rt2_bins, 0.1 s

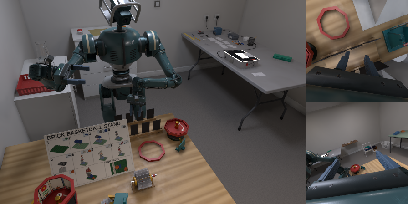R 542 -254 1313, 21 97 -7, 98 -22 -5, 110. L 415 7 933, 25 -17 -95, -50 -87 2, 44. Base. Camera 1476 -232 1789, -78 26 -57, 30 95 3

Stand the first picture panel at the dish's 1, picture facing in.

0 128 128 128 128 128 128 0 128 128 128 128 128 128 152 132 124 132
